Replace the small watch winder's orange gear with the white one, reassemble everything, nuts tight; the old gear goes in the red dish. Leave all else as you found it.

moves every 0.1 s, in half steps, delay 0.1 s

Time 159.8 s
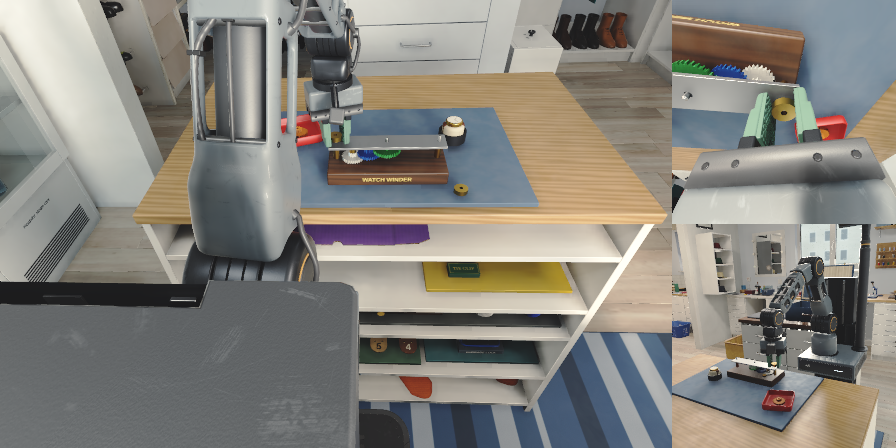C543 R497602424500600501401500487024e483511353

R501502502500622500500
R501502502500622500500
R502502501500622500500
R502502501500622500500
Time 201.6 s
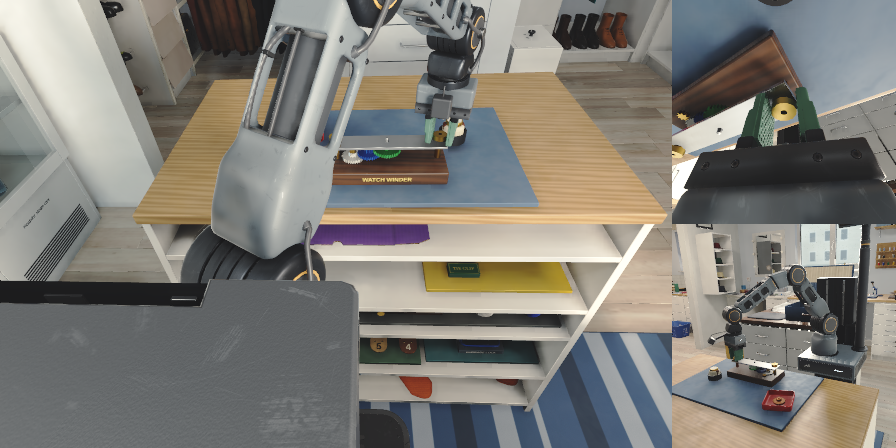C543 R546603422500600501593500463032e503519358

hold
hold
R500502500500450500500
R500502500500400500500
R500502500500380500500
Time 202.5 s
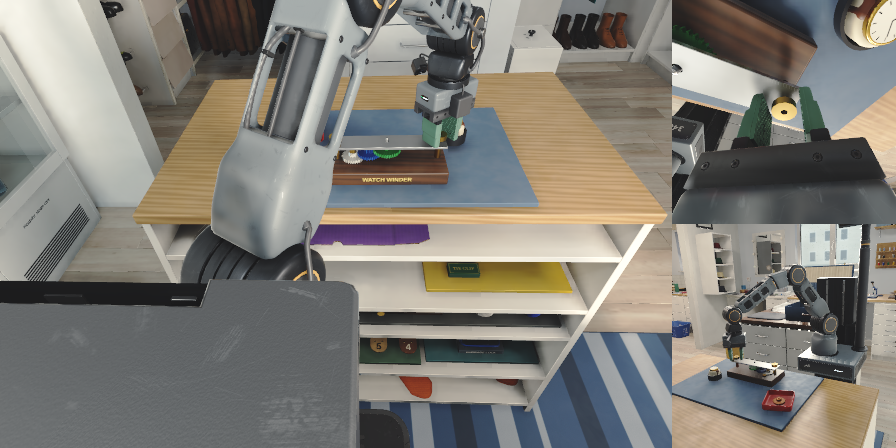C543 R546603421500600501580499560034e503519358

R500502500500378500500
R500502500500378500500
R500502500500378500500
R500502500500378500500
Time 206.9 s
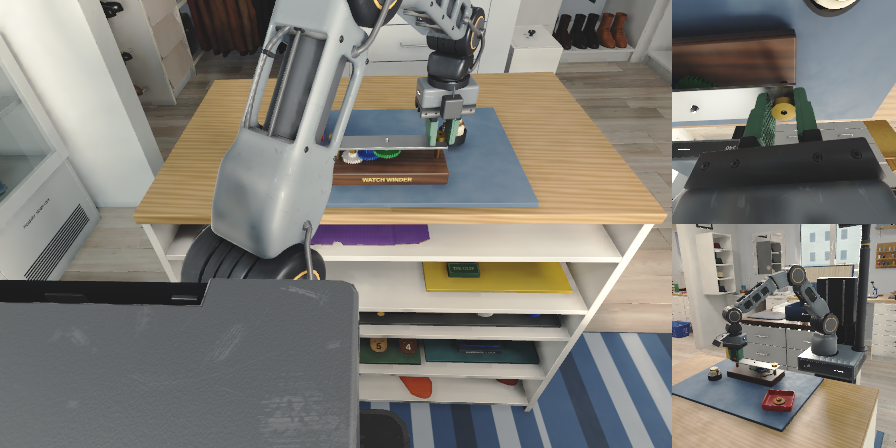C543 R546603422500600501600500495024e503519358

hold
hold
R500502500500500500500
hold
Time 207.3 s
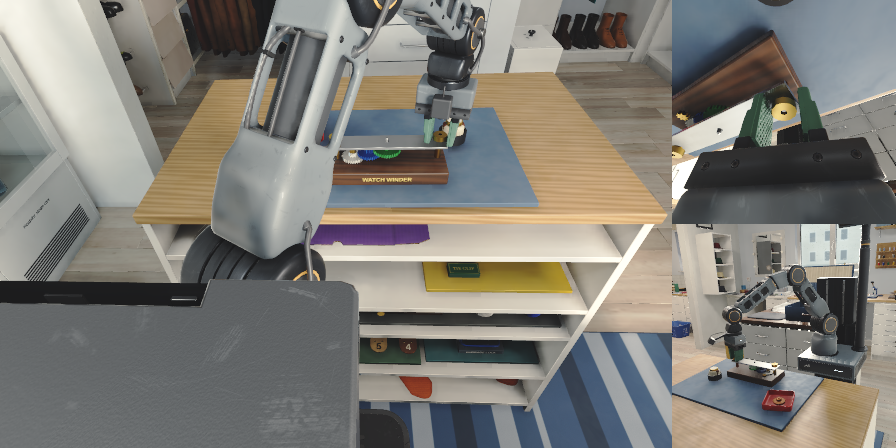C543 R546603422500600501593500464034e503519358

hold
hold
R500502500500452500500
R500502500500402500500
R500502500500382500500
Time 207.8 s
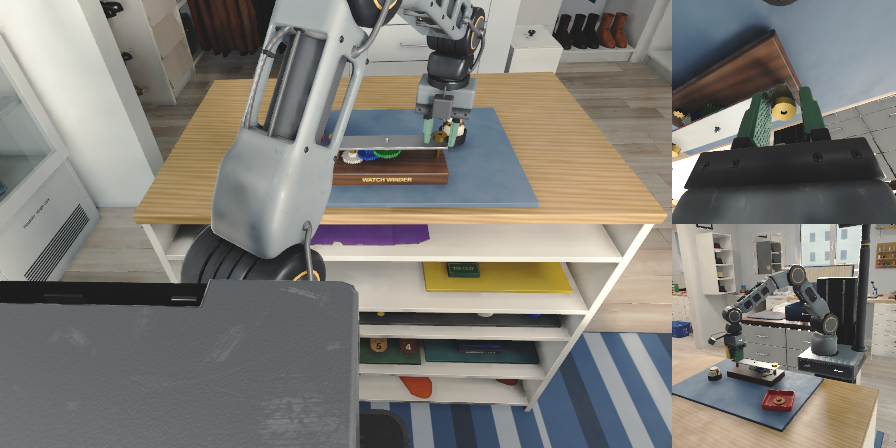C543 R546603422500600501597500476034e503519358

R500502500500380500500
R499502498500380500500
R499502498500380500500
R500502500500380500500
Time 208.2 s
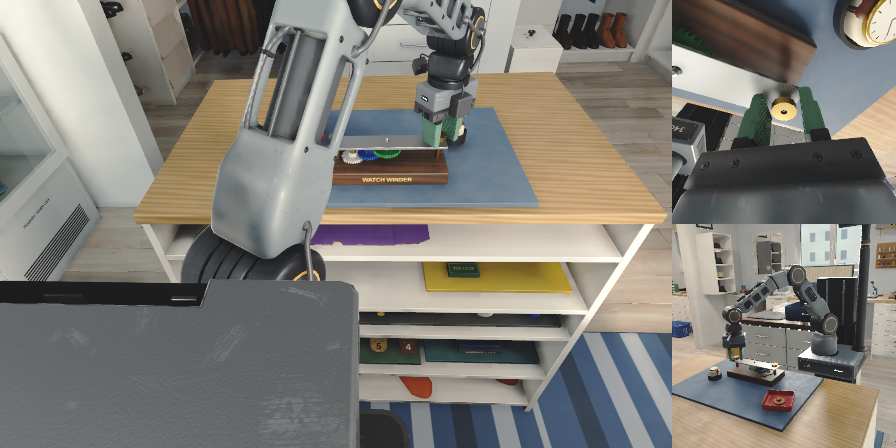C543 R546603421500600501581499559034e503519358

R501502502500380500500
R500502500500380500500
R500502500500380500500
R500502500500380500500
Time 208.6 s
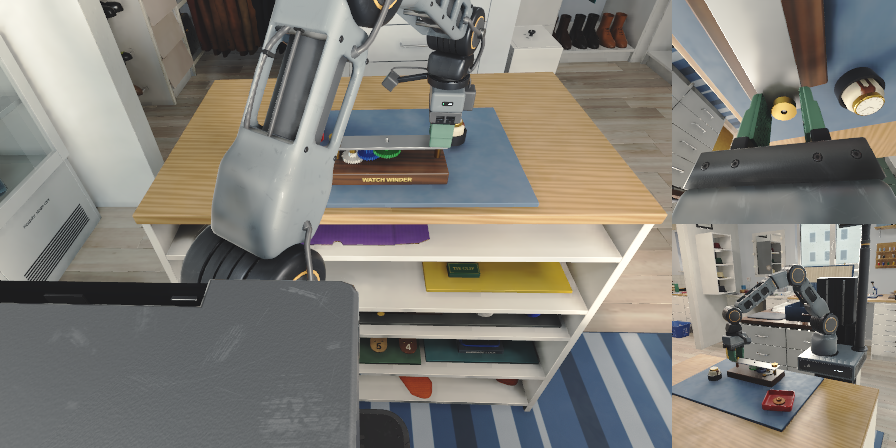C543 R546603422500600501506499600034e503519358

R500504500500380500500
R500504500500380500500
R500502500500380500500
R500502500500380500500
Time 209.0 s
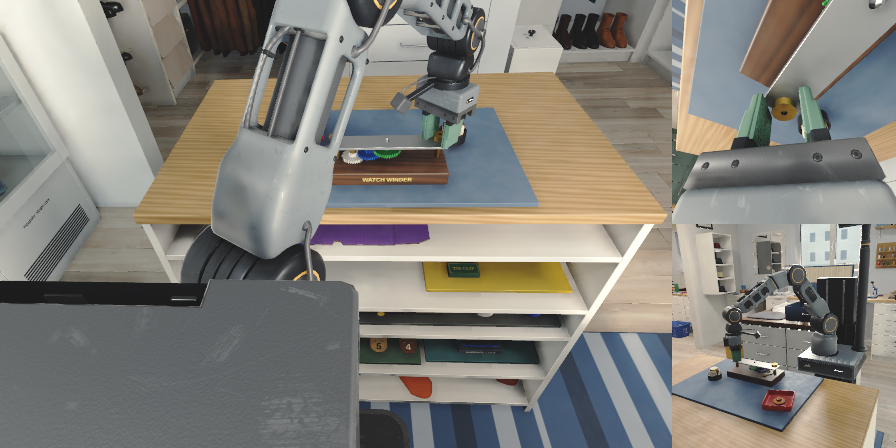C543 R546603421500600501426499568034e503519358

R500502500500380500500
R500502500500380500500
R500502500500380500500
R500502500500380500500
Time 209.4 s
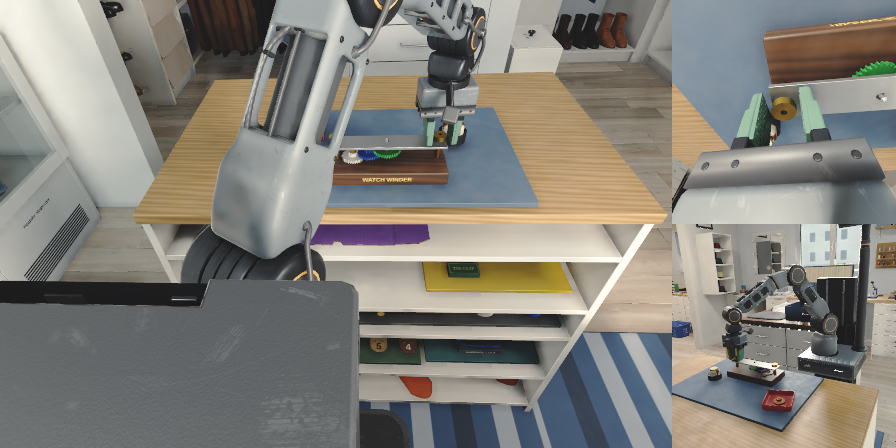C543 R546603422500600501401500486034e503519358

R500502500500380500500
R500502500500380500500
R500502500500380500500
R500502500500380500500
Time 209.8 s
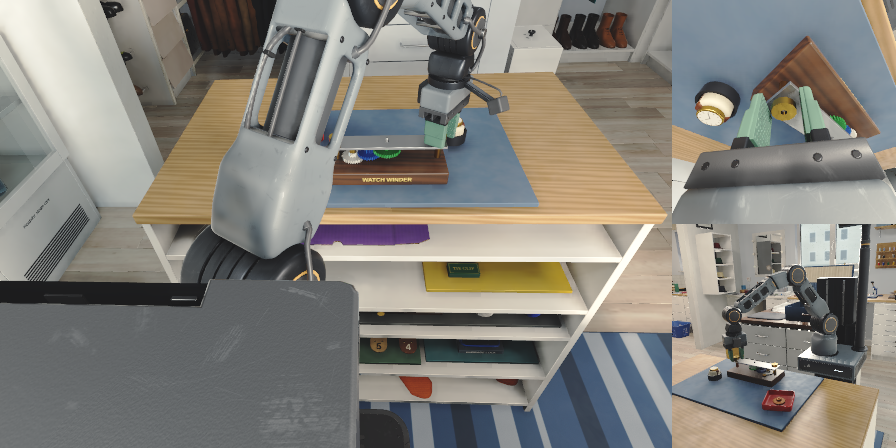C543 R546603422499600501448500415034e503519358

R500502500502380499500
R500502500502380499500
R499502498500388500480
R500502500500430500500
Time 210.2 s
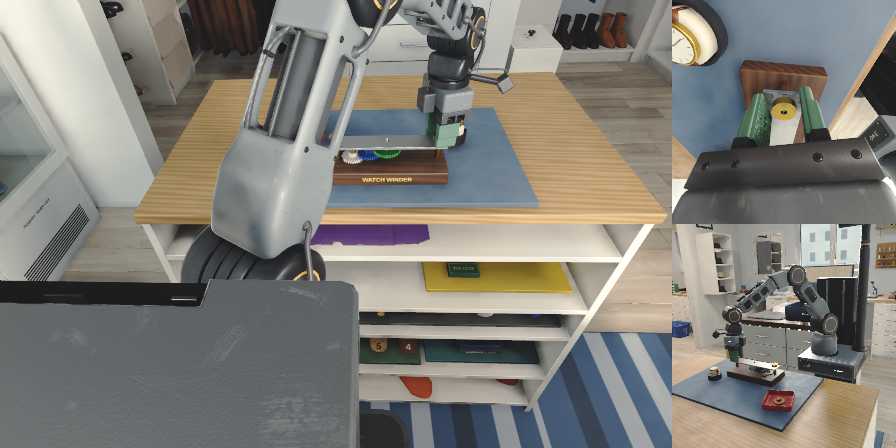C543 R546603422500600501533501406034e503519358

R500502500500474500500
hold
hold
hold
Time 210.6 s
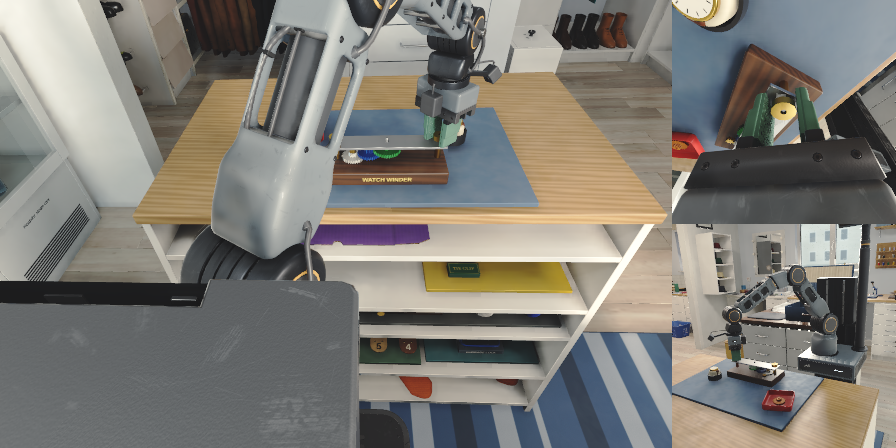C543 R546603422500600501561501421025e503519358

hold
hold
R500504500500548500500
R500504500500594500500
R500504500500614500500
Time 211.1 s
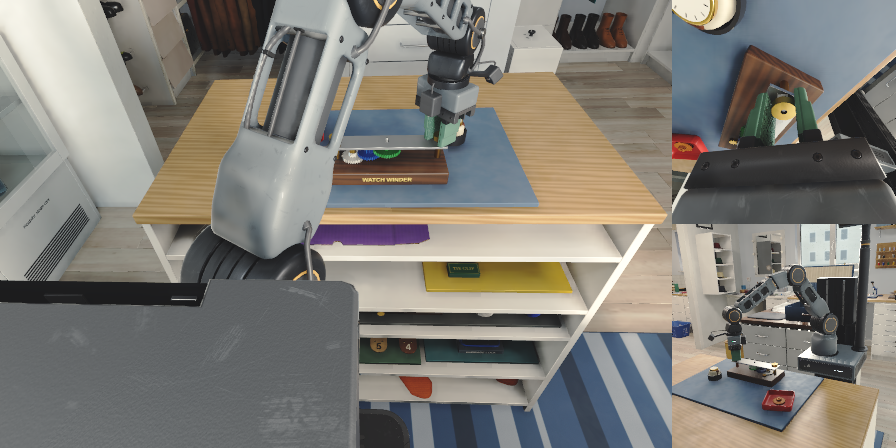C543 R546603422500600501550501413024e503519358

R500504500500614500500
R500504500500616500500
R500504500500616500500
R500504500500616500500
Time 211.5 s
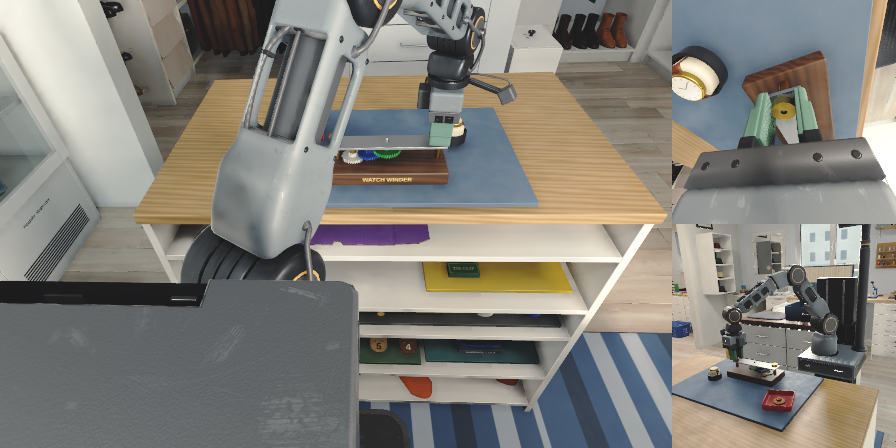C543 R546603422500600501469501405024e503519358

R499504498500614500500
R499504498500614500500
R499504498500616500500
R499504498500616500500
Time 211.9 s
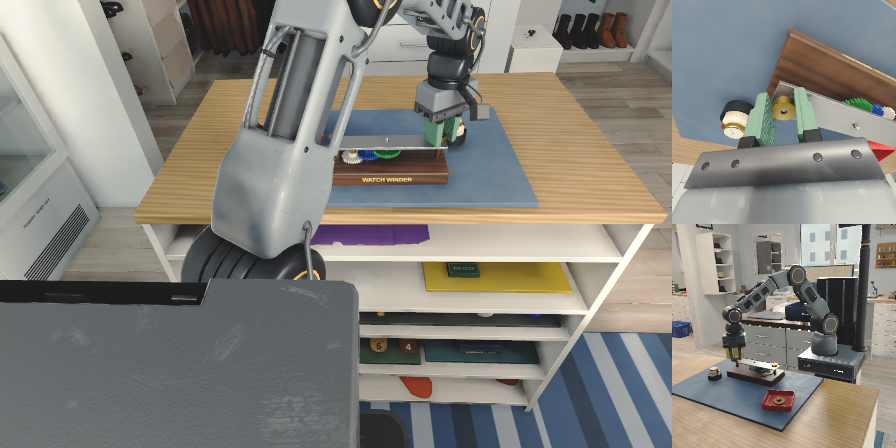C543 R546603422500600501408500460024e503519358

R499504498500616500500
R499504498500616500500
R499504498500616500500
R499504498500614500500
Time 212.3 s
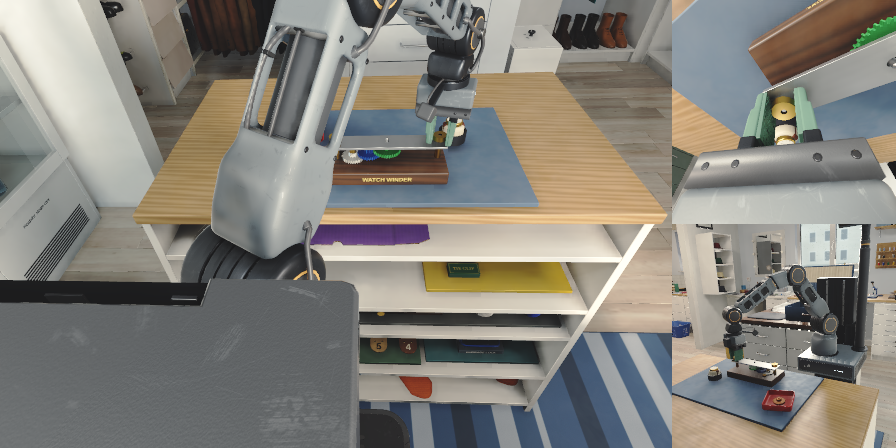C543 R546603422500600501410500543024e503519358

R499504498500614500500
R499504498500616500500
R499504498500616500500
R499504498500616500500
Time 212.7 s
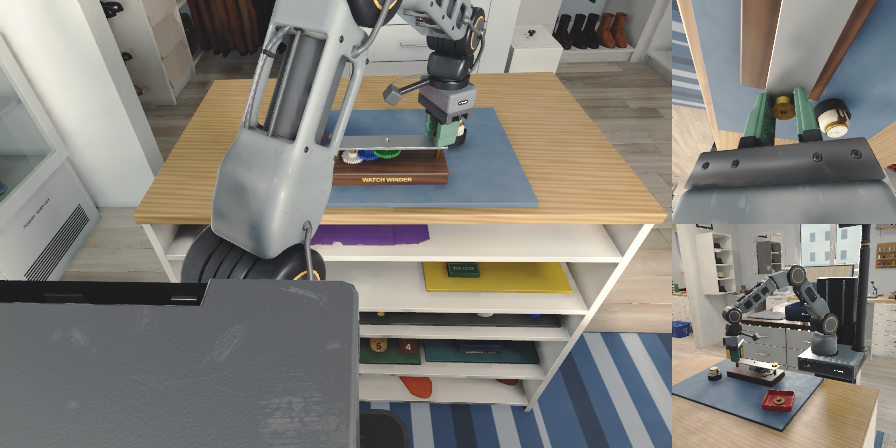C543 R546603422500600501473499596024e503519358

R500504500500616500500
R500504500500614500500
R500504500500610500500
R500504500500588500500
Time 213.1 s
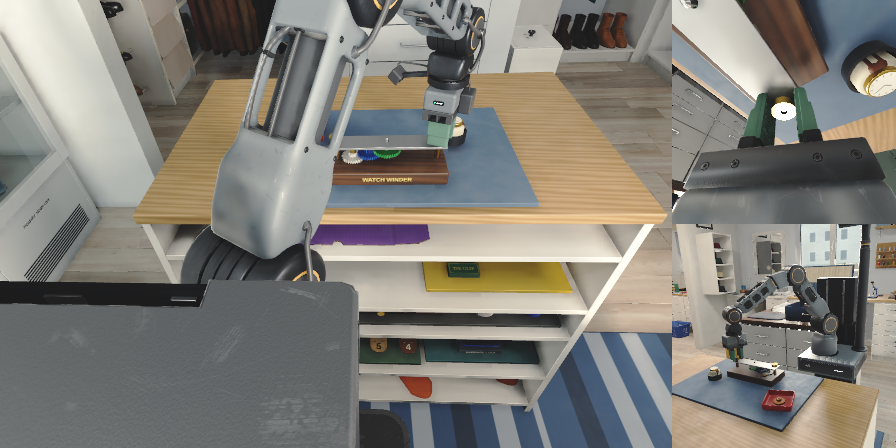C543 R546603422500600501554499584024e503519358

R500504500500560500500
R500504500500530500500
hold
hold
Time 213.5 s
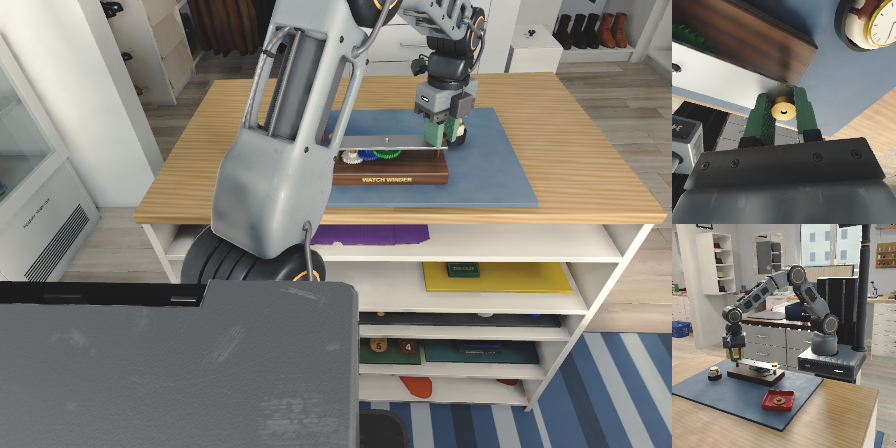C543 R546603421500600501586500551024e503519358

R500504500500502500512
hold
hold
hold
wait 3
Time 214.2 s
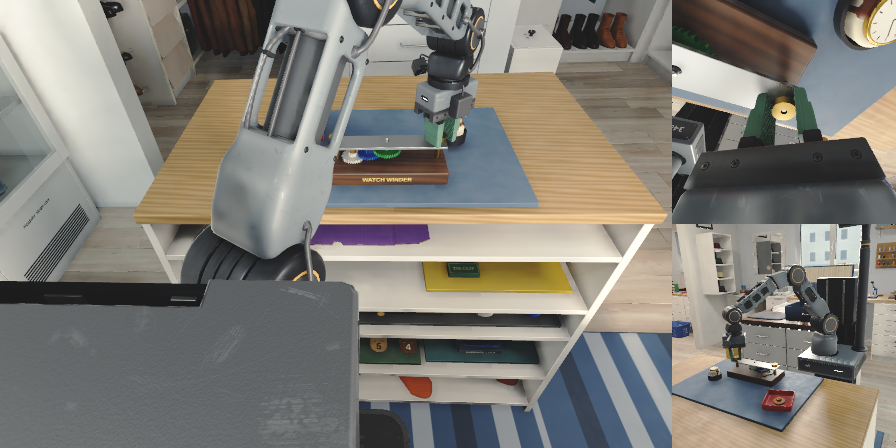C543 R546603421500600501587500550032e503519358

R500502500
R500498500
R500488500
R501478502500496500506
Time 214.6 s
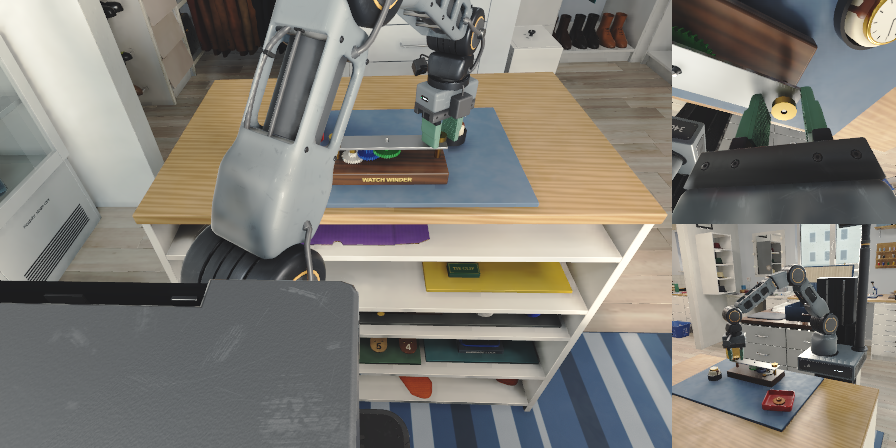C543 R546603421500600501587500550036e503519358

R508468514500480500500
R519466534500460500515
R532486558500430500500
R541512578500406500518
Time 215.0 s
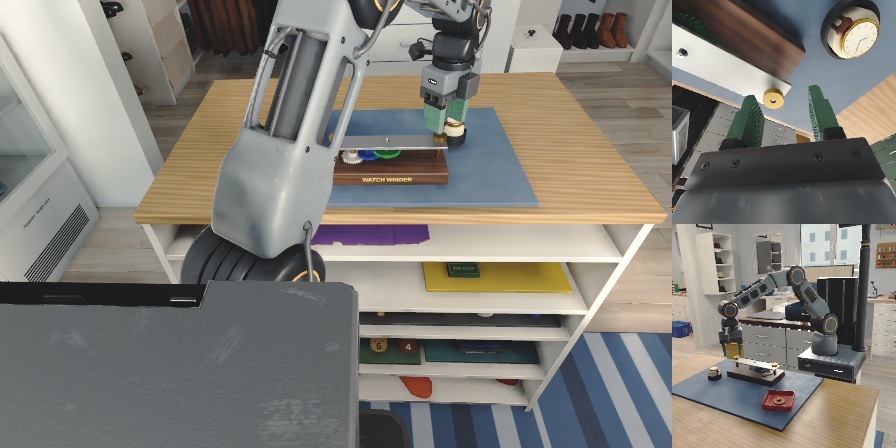C543 R549596426500600501574499567056e503519359

R544528584500400500500
R540532576500408500506
R528530551500434500500
R516528529500462500500
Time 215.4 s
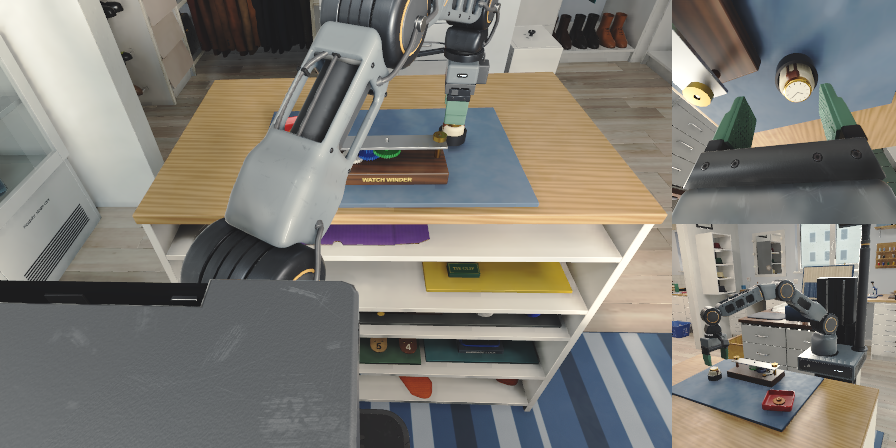C543 R558601443500600500515500599072e511534372

R507518511502484499500
hold
hold
hold
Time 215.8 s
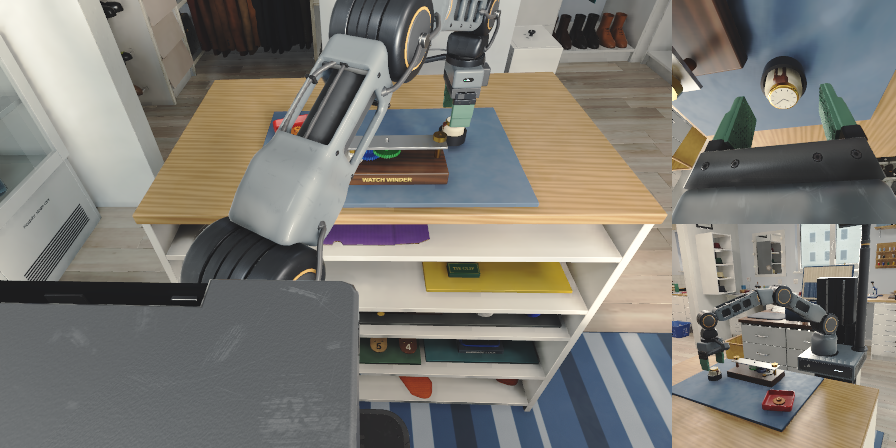C543 R559603445500600501504499600072e513540375

R500514500
R500528500
R500546500
R500558500
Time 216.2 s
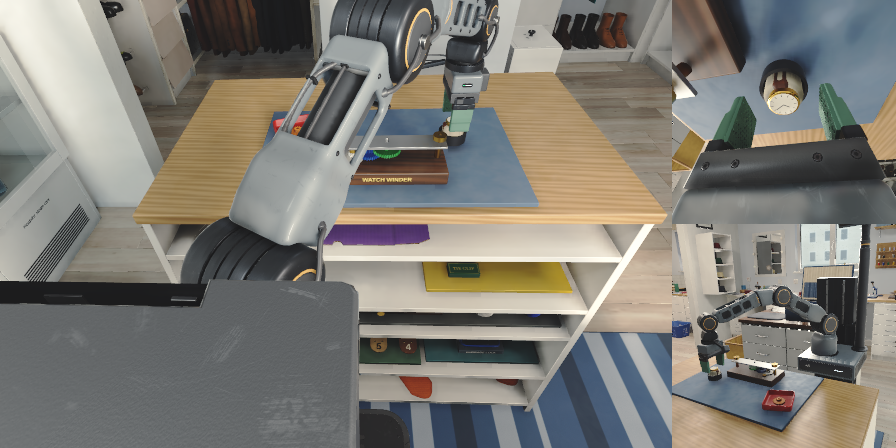C543 R559607445500600501504499600072e513540376

R498554499
R498536501500500500474
R500518500
hold
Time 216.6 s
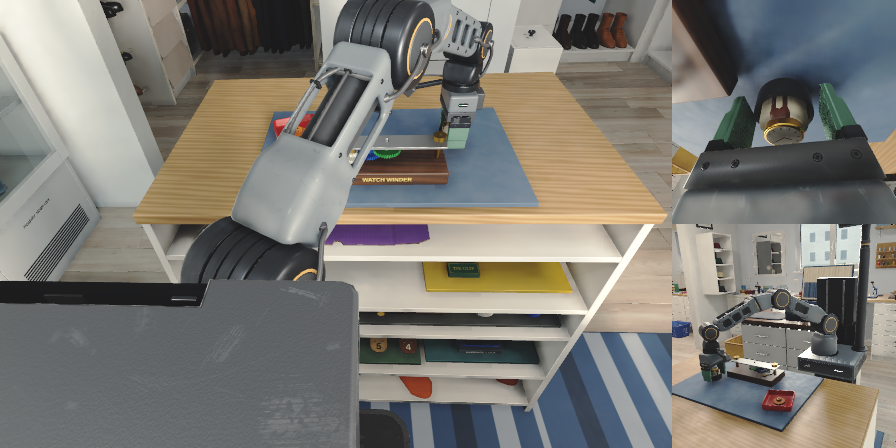C543 R559616445500600501504499600072e514543377

hold
hold
hold
hold
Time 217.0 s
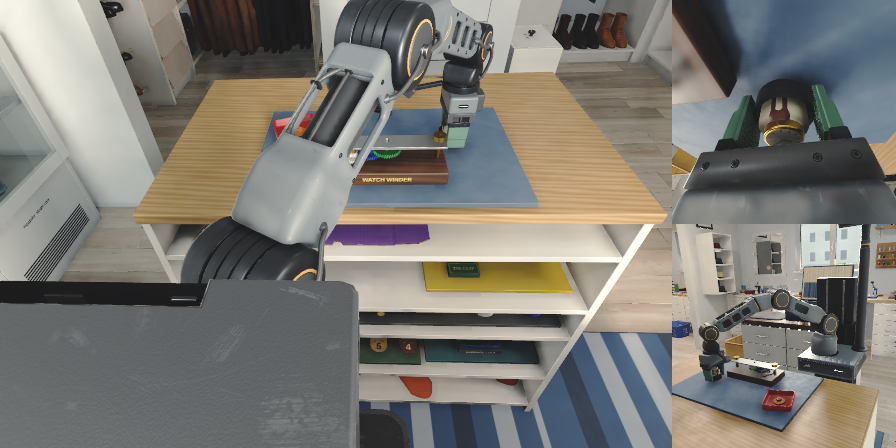C543 R559616445500600501504499600057e514544377

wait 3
R500498500
R500488500
R498460499500496500500
R490434494500488500500
R471420483500466500500
